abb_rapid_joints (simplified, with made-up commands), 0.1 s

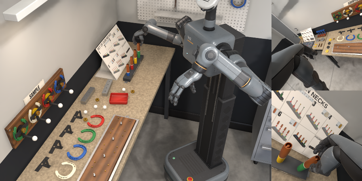R joints -30 23 59 98 40 -63 -4, 136 -752 1024, 1 -3 -100, 61 -79 3, 30, tips 17 23 124, 26 70 125, 6 70 125, -13 40 66. L joints 14 84 27 123 86 -97 34, 472 381 1430, 0 0 -100, -100 0 0, 96, tips 17 13 122, 29 -106 123, 6 -107 125, -18 -107 121. Torso joints 857. Base. Camera 1111 1257 2318, -33 -71 -63, -90 44 -3
T_ROB_R: MoveAbsJ [-30.0,23.0,58.9,98.3,39.7,-62.5,-3.5], v10, fine, tool0;
T_ROB_R: g_MoveTo 30.3;
T_ROB_R: Set_thumb [16.7,23.2,123.9];
T_ROB_R: Set_index [25.6,70.2,124.7];
T_ROB_R: Set_middle [5.6,69.9,124.7];
T_ROB_R: Set_ring [-13.1,40.1,66.5];
T_ROB_L: MoveAbsJ [13.8,84.3,27.2,122.8,85.7,-96.6,33.6], v10, fine, tool0;
T_ROB_L: g_MoveTo 96.0;
T_ROB_L: Set_thumb [16.9,12.7,121.9];
T_ROB_L: Set_index [29.1,-106.0,123.5];
T_ROB_L: Set_middle [5.6,-106.9,124.6];
T_ROB_L: Set_ring [-18.0,-107.0,121.0];
Set_torso [857.3];
Set_base [0.0,0.0,0.0];

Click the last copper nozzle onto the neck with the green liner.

T_ROB_R: MoveAbsJ [-30.8,23.6,59.8,100.2,40.4,-64.6,-2.6], v80, fine, tool0;
T_ROB_R: g_MoveTo 30.8;
T_ROB_R: Set_thumb [16.8,22.3,123.9];
T_ROB_R: Set_index [25.9,70.4,125.2];
T_ROB_R: Set_middle [5.6,70.7,125.1];
T_ROB_R: Set_ring [-13.3,40.1,66.6];
T_ROB_L: MoveAbsJ [13.7,84.3,27.3,122.9,85.6,-96.7,33.5], v10, fine, tool0;
Set_base [0.3,0.0,0.0];
